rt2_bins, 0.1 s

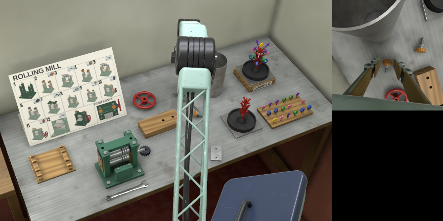R -443 -831 34, 0 0 -100, 52 85 0, 50. Base. Camera 411 469 1611, -34 -58 -74, -88 47 4

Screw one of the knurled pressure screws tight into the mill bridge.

0 128 128 127 129 129 128 241 128 128 128
